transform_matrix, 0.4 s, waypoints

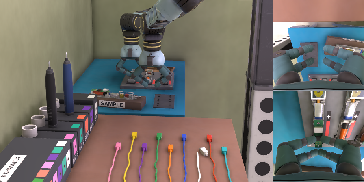R 398 -57 35, 0 7 -100, -100 0 0, 7, tips 19 -12 109, 19 12 109, -19 6 108, -19 -6 108. L 302 207 74, 0 0 -100, 100 -3 0, 20, tips 18 18 109, 19 -19 109, -19 -18 109, -19 18 109. Base. Camera 222 1682 526, 8 -95 -30, -100 -9 0
right matrix: -0.005 -1.000 -0.001 0.398 -0.997 0.005 0.071 -0.057 -0.071 0.001 -0.997 0.035; gripper: 0.007; thumb: 0.019 -0.012 0.109; index: 0.019 0.012 0.109; middle: -0.019 0.006 0.108; ring: -0.019 -0.006 0.108
left matrix: 0.032 0.999 -0.004 0.302 0.999 -0.032 -0.003 0.207 -0.003 -0.004 -1.000 0.074; gripper: 0.020; thumb: 0.018 0.018 0.109; index: 0.019 -0.019 0.109; middle: -0.019 -0.018 0.109; ring: -0.019 0.018 0.109
base: 0.000 0.000 0.000

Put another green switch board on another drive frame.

right matrix: -0.004 -1.000 0.000 0.398 -0.997 0.004 0.071 -0.057 -0.071 0.001 -0.997 0.026; gripper: 0.000; thumb: 0.018 -0.007 0.106; index: 0.019 0.004 0.104; middle: -0.019 0.001 0.105; ring: -0.019 -0.002 0.105
left matrix: 0.032 0.999 -0.003 0.302 0.999 -0.032 -0.003 0.207 -0.003 -0.003 -1.000 0.074; thumb: 0.019 0.019 0.109; index: 0.019 -0.018 0.109; middle: -0.019 -0.017 0.109
